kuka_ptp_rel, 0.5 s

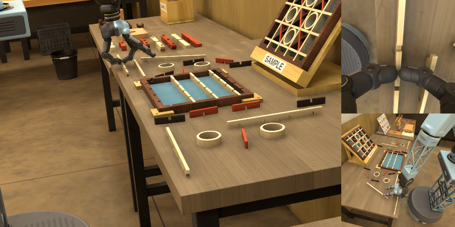R joints -36 46 -4 124 -3 6 41, 515 274 21, 9 -1 -100, 99 -8 9, 0, tips 0 -13 159, 30 121 160, 0 11 161, -30 124 157. Torso joints 624. Camera 141 -1736 508, 25 91 -34, 95 -30 -9

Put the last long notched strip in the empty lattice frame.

PTP_REL {A1 0.16, A2 -2.53, A3 -0.01, A4 0.83, A5 -0.02, A6 1.63, A7 -0.28}
GRIP(0.0)
SET_thumb({thumb_x 0.0, thumb_y -1.2, thumb_z -1.5})
SET_index({index_x 0.0, index_y -8.0, index_z 6.9})
SET_middle({middle_x 0.0, middle_y 0.4, middle_z -1.7})
SET_ring({ring_x 0.0, ring_y -13.2, ring_z 9.9})
